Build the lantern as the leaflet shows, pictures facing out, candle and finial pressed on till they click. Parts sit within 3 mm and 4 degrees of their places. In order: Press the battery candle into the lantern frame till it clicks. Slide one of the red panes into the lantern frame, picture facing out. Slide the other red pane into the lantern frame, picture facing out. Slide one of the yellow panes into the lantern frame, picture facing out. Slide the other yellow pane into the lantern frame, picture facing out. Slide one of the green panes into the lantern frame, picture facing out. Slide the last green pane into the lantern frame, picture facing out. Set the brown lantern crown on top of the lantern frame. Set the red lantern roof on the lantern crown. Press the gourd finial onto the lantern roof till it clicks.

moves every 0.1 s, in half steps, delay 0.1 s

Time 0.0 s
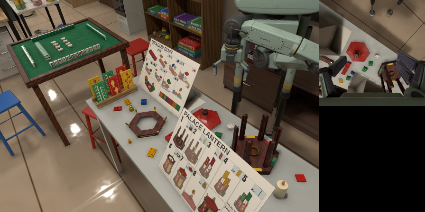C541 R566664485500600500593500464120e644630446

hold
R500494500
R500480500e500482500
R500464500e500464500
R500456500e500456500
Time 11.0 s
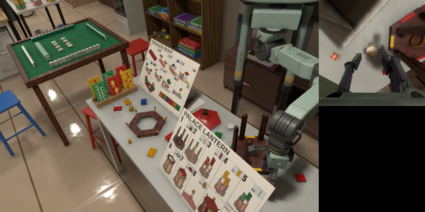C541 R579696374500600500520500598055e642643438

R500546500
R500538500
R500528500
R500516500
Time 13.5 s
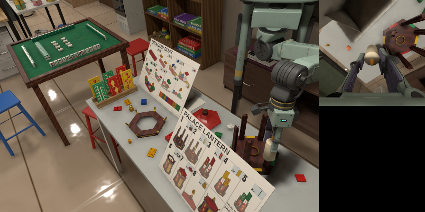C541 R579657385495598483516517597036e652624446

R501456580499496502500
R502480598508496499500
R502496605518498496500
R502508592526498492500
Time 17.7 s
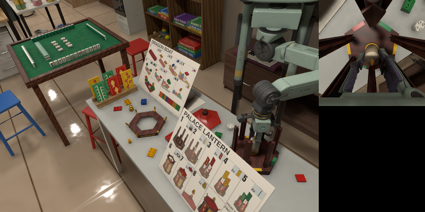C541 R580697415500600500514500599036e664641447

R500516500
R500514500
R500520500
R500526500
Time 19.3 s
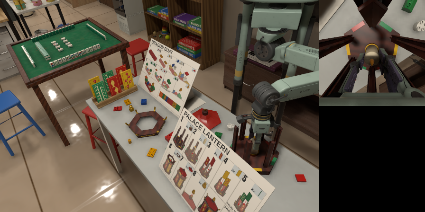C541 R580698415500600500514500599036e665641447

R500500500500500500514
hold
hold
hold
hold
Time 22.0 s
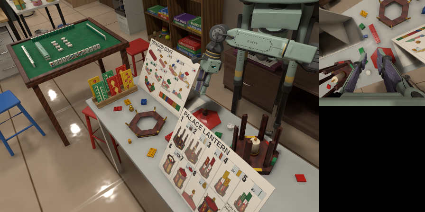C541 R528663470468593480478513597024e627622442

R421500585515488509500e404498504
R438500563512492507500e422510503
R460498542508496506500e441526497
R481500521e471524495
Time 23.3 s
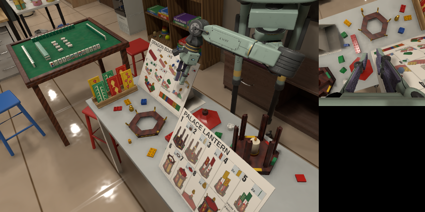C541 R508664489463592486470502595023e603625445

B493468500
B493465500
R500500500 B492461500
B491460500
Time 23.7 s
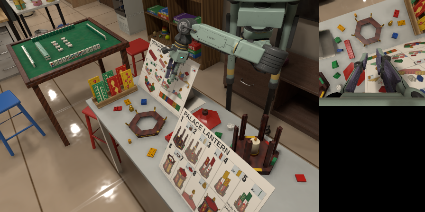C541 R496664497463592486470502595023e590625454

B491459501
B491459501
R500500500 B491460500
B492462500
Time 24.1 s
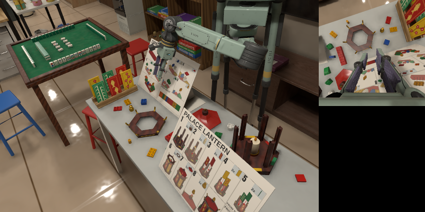C541 R481664507463592486470502595023e575625464

B493466500
B494470500
B495475500
B496480500
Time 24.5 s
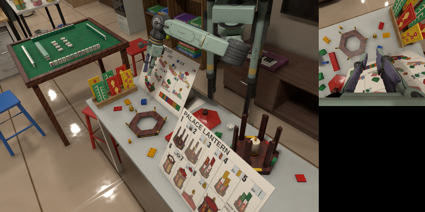C541 R469663515463592486470502595023e564625471

B497487500
B498494500
hold
hold
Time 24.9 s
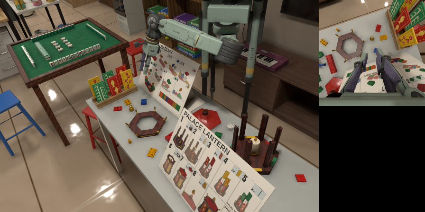C541 R466663517463592486470502595023e561625473

hold
hold
R487500513502498501500
R471500531506496502500
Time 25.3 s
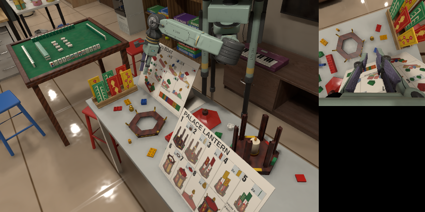C541 R466663517463592486470502595023e560625473

R450500555509492505500
R434500572512490504500
R424500585514490505500
R419500591515488507500
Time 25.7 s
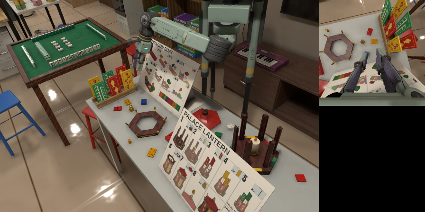C541 R452664532461592492463493593023e544622479

R416500595516486502500e398498553
R417500590515486494500e387518561
R421502585512486474500e370526586
R427506585509486456500e364516620
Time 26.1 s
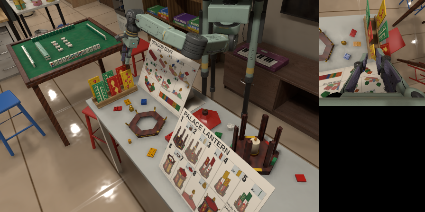C541 R435664551470595498453487587023e519625494

R442514571505490451500e389504627
R458520554503492460500e421502611
R477530530501494476500
R490536513500498490500
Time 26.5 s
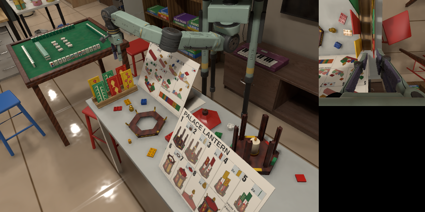C541 R425668563500600500445500584023e500626517

R496524502
R500508500
hold
R500500500
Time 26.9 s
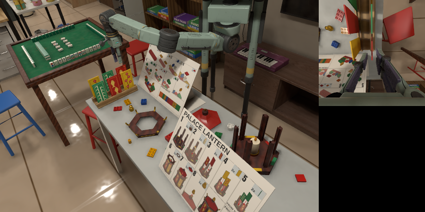C541 R425671564500600500445500584023e500628517

hold
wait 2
Re502490501
Re509472505
Re515458507
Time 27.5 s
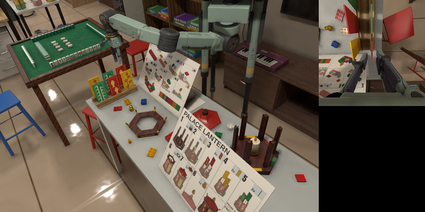C541 R425671564500600500445500584023e500625517

Re514454511
Re511462511
hold
hold
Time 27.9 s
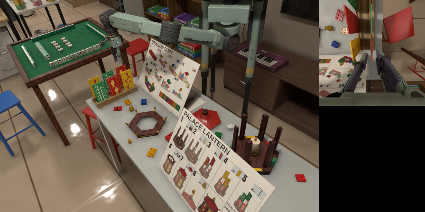C541 R425671564500600499445501584023e503618519

R500502500
R500510500
R498522499500498500500e495516494
R498534499e491530488
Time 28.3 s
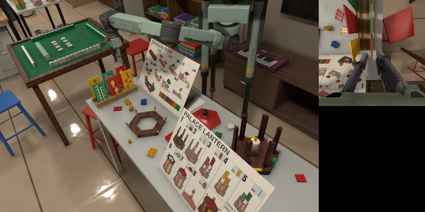C541 R424674564500600500445500583023e502619518

R498542499500500500492e493532487
R500546500
R500544500
R500538500
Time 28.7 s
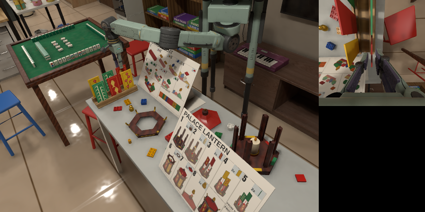C541 R424683563500600500445501583015e501625516

R500526500
R500514500
hold
hold
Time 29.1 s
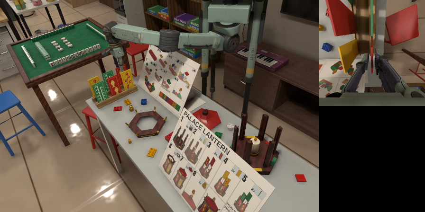C541 R424687563500600500445500583015e501627515

R500500500500500500485
hold
hold
hold
hold
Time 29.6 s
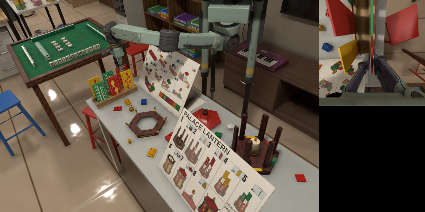C541 R424687563500600500445500583004e501627515

hold
hold
hold
R500478500
R500454500
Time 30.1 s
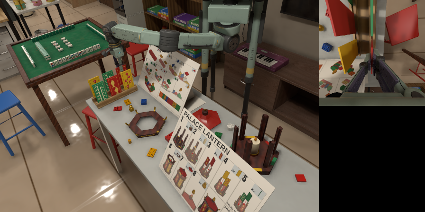C541 R424686563500600500445501583003e501626516

R502424501
R500400500
R502388497500498500500
R506386492499498502500
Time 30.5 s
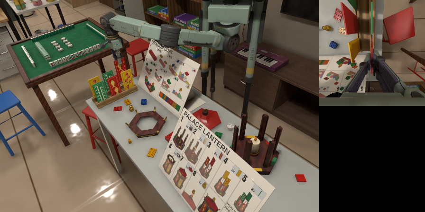C541 R424669563500600500444500583003e502618519

R518390476498494506500e522462497
R533396455495490509500e539464469
R554416428495484514500e556474435
R565436413495480516500e572484414
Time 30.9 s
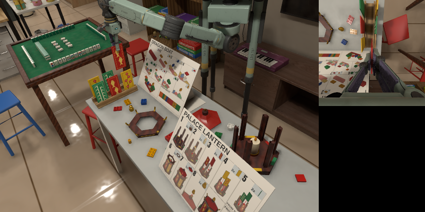C541 R430645556494600498440498580003e511610513

R572450404494478518500e579500405
R577452398495478519500e591496409
R578458396497478518500e603490420
R579460399495476516500e607490434
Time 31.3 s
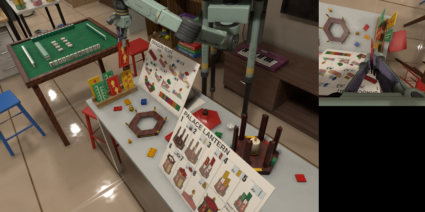C541 R445634536480598492429491570003e531609494

R583464400496476515500
R586468402497476513500
R589474402497476510500
R590478403497478508500
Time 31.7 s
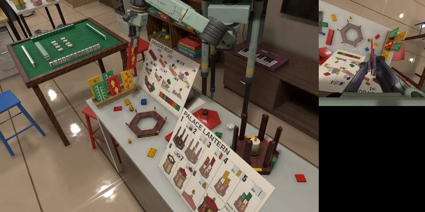C541 R463626515471595485419484557003e555608483

R594482406499478504500e599518470
R596486405499476502500e605512483
R600492408498476499500e605506493
R601494412497476498500e599512496
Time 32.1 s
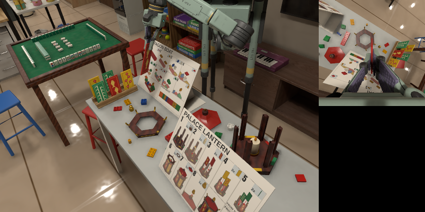C541 R484623494470593479411482542003e578611479

R602498414497476498500e591520497
R604502411498476496500
R605502414499476494500e597502522
R603502416498476496500e597496532
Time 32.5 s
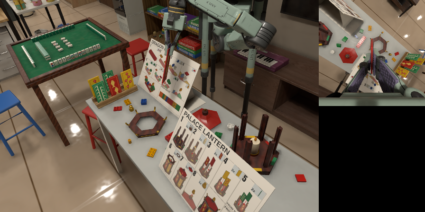C541 R506622476476593473405483527003e598614480

R605504420498476496500
R608506419501476496500e581506533
R609510422505476496500e578500540
R605510430507478498500
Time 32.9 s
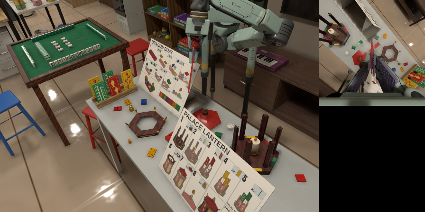C541 R529623458484594470401486510003e616615487

R608512432510478497500e558512530
R610516433512478497500e549510528
R609518438514478495500e543492539
R608518442515480497500e535488537
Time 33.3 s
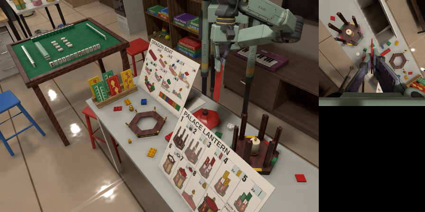C541 R553626444489596476401487492003e627616494

R609518445516480495500
R609522445516478495500
R609524445519478495500
R609524448519480495500
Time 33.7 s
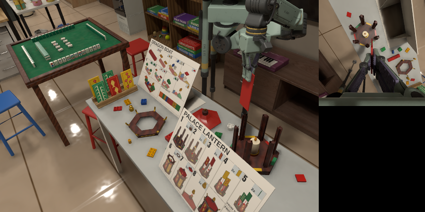C541 R576631432495599488403492475003e631617497

R593524456516482492500e492494497
R578528462513484493500e491490498
R544534476506490495500
R520540488
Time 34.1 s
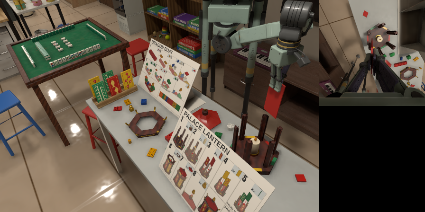C541 R595636423499600500407499463003e630617496

R505528496
hold
hold
hold
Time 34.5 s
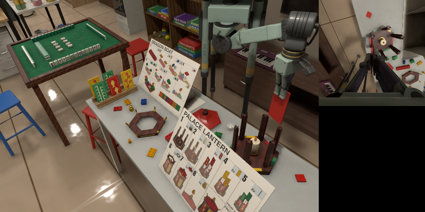C541 R597641422500600499407500462003e632619496

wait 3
R497502500
R497506500501500498500
R497510500
R497510500
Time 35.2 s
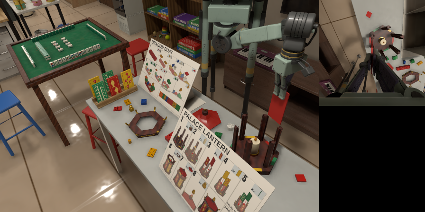C541 R596642422501600500407501462003e631619496

R497510500
R500510500
R500512500
R500512500
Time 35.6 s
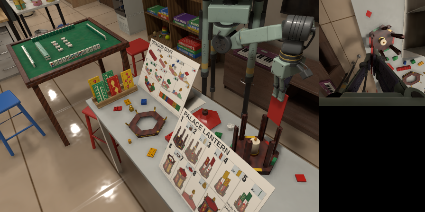C541 R596644422501600500407501462003e632620496

R500508500
hold
hold
R500508500
